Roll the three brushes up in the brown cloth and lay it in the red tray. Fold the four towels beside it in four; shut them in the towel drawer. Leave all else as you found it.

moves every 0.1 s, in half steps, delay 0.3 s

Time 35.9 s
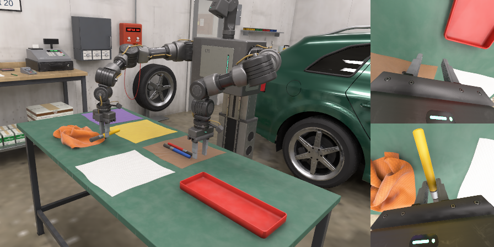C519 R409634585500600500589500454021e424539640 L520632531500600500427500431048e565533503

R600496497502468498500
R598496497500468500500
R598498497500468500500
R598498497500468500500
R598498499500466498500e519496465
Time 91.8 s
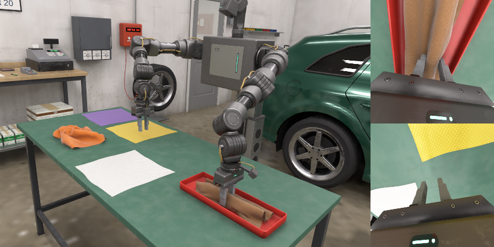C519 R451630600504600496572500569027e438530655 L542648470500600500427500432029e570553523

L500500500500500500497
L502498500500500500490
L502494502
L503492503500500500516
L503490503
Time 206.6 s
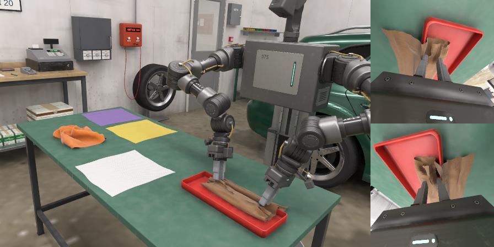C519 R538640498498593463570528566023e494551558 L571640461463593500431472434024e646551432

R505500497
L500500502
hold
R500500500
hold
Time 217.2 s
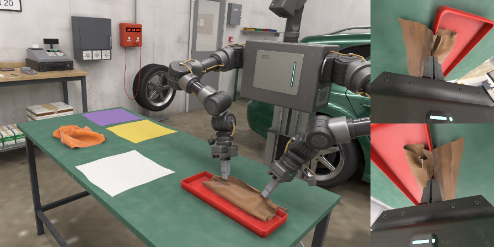C519 R545639497507593465571521568001e495551557 L574638468453588503432466435002e655553432

R508510510486498513500 L507510503495500503500
R506508507490500508500 L504506501
R503506505493500506500 L502504502498500500500
L502500502498498500500
hold
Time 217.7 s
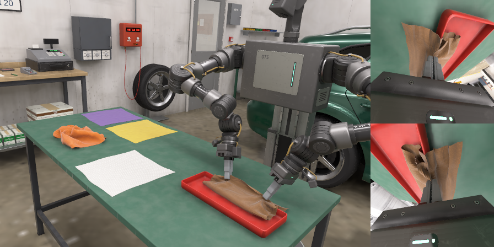C519 R547640499497588453567537564001e496554557 L575640469450587498433460437002e657556433

L500500500
hold
hold
hold
R498498502500500500515 L502498500500500500515
R500498502
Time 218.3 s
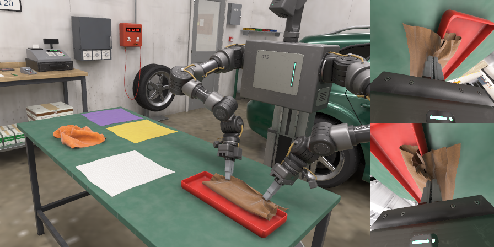C519 R547641500495586450567540563001e496556557 L576641469450586497434459437002e657557433

R500498502 L502498500
hold
R503500503 L503500503
R508502507502500498500 L506502507502500498500
R516504515507500494500 L513504514503500495500
R521504522512500491503 L518504519507500492500
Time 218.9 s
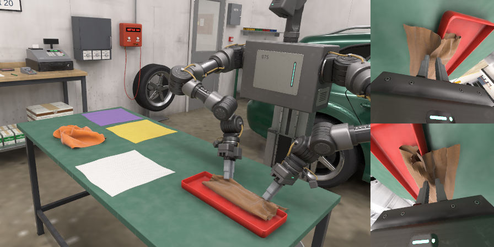C519 R547641500495586450567540563016e496556557 L576641469450586497434459437017e658557433

R518502527518502490500 L523502520509500486503
R512496528522502487504 L527500519512500479504
R502488528524502487500 L525490511511498475500
R494480528524502489500 L525482503513498473503
R487476527525502491500e491458498 L522474495510498471500
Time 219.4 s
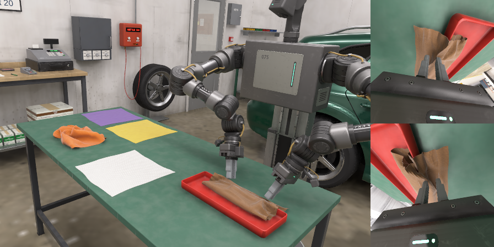C519 R551641505500591458569531565020e497555556 L580641473456590501432467435017e655555432

R487476525525502491505 L521474491510498471500
R484476522525502491500 L521474491508498472500e460456496
R482478520523502491500 L518478490509498474503e467458497
R485484517517500494500 L513482493506500480500
R490490510511500496500 L507490494504500489500
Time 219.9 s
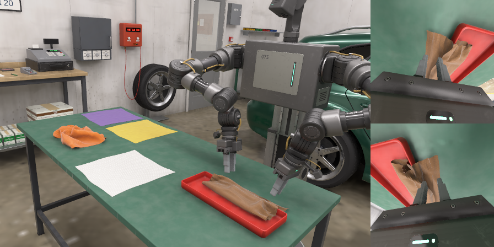C519 R550637510507597475572513568025e495548556 L585637473474596508428487432023e648548431

L503494497
L502498500
hold
hold
R500500502
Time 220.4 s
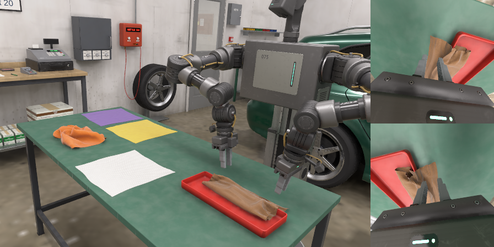C519 R547633514512598487573500569025e493544557 L588634471488598513427500431026e643541431

R500502502 L500502500500500498500
R502506502500500502500 L502506500
R502512500502500502500 L502512500498500498497
R504520499505500503500 L503520497495500497497
R506530499505500505496 L505530497495500495500
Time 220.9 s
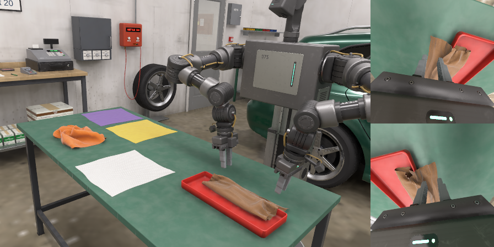C519 R547634514512598487573500569025e493544557 L588634471488598513427500431026e643541431

R506538499506500507500 L505538497492500493500
R504544501508500507495 L503544497492500493500
R502544502508500507500 L503546497492500493500
R500542500506500507500 L502542498494500493500
R500536500505500505500 L500536500495500495497
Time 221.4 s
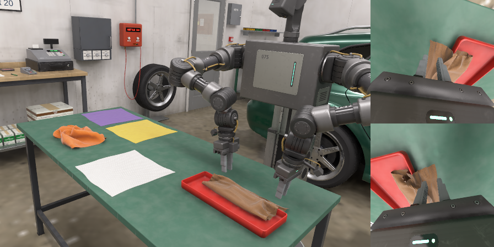C519 R548639514509599491573500569021e497547554 L589639470491599509427500431023e640545432

R500526500503500503500 L500526500
R500518502 L500518502498500498500
R500510500500500502496 L500508500498500498497
R498504498 L498502498498500498495
R498502498500500500490 L498504498500500500494
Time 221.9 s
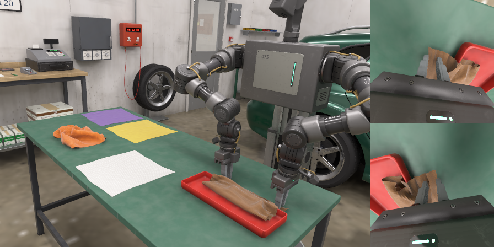C519 R548649514505600496573500569020e502553550 L589649470496600505427500431020e634551434

R497502497500500500500 L497502497
R495502497500500500495 L497502497500500500494
R495502495500500500495 L495502495500500500494
R493502495 L495502495
hold
